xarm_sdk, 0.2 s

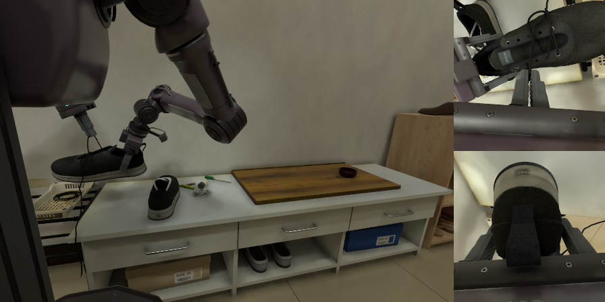R 489 -74 568, 24 42 -87, -97 0 -26, 81. L 500 28 671, 1 -35 -94, 48 82 -30, 3. Base. Camera -331 -235 808, 93 -25 -25, -25 -97 2
right.set_servo_cartesian([488.8, -74.2, 568.2, -163.4, 24.1, -83.0])
right.set_gripper_position(628)
left.set_servo_cartesian([499.6, 28.2, 671.5, -162.4, 10.3, 153.0])
left.set_gripper_position(22)
base.move(0.0, 0.0, 0.0)

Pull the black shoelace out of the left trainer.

right.set_servo_cartesian([488.9, -74.3, 569.2, -163.3, 24.5, -83.0])
right.set_gripper_position(552)
left.set_servo_cartesian([498.9, 34.9, 692.6, -162.9, 12.8, 157.4])
left.set_gripper_position(39)
base.move(-0.1, -0.2, 0.0)
